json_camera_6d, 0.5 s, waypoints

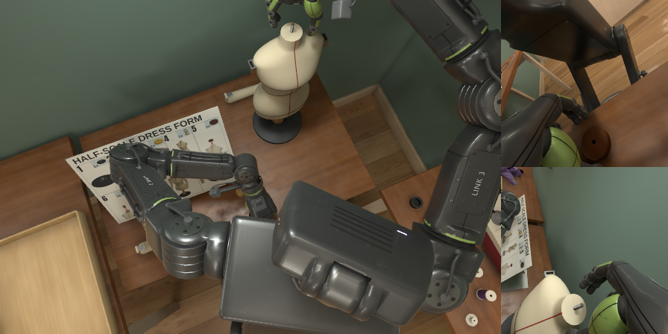R 87 -292 698, 0 27 96, -93 -34 10, 59, tips 15 9 125, 23 83 126, 7 83 126, -10 41 58, -22 41 53. L 20 151 1072, 2 25 97, -42 -88 24, 66, tips 15 -6 125, 24 -88 126, 6 -87 125, -10 -40 66, -22 -39 60. Base. Camera 1109, -1 -26 -97
{"right": {"position": [0.087, -0.292, 0.698], "rotation": [-0.357, 0.899, -0.254, -0.934, -0.343, 0.101], "gripper": 0.059, "thumb": [0.015, 0.009, 0.125], "index": [0.023, 0.083, 0.126], "middle": [0.007, 0.083, 0.126], "ring": [-0.010, 0.041, 0.058], "little": [-0.022, 0.041, 0.053]}, "left": {"position": [0.020, 0.151, 1.072], "rotation": [-0.906, 0.412, -0.093, -0.422, -0.875, 0.236], "gripper": 0.066, "thumb": [0.015, -0.006, 0.125], "index": [0.024, -0.088, 0.126], "middle": [0.006, -0.087, 0.125], "ring": [-0.010, -0.040, 0.066], "little": [-0.022, -0.039, 0.060]}, "base": [0.000, 0.000, 0.000]}

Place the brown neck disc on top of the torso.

{"right": {"position": [0.144, -0.341, 0.698], "rotation": [-0.535, 0.653, -0.536, -0.799, -0.598, 0.067], "gripper": 0.040, "thumb": [0.015, 0.020, 0.124], "index": [0.023, 0.075, 0.125], "middle": [0.007, 0.075, 0.125], "ring": [-0.009, 0.040, 0.065], "little": [-0.021, 0.039, 0.059]}, "left": {"position": [0.021, 0.156, 1.090], "rotation": [-0.907, 0.412, -0.092, -0.422, -0.876, 0.235], "gripper": 0.049, "thumb": [0.015, -0.015, 0.125], "index": [0.024, -0.081, 0.126], "middle": [0.006, -0.077, 0.125], "ring": [-0.010, -0.040, 0.066], "little": [-0.021, -0.039, 0.059]}, "base": [0.000, 0.000, 0.000]}
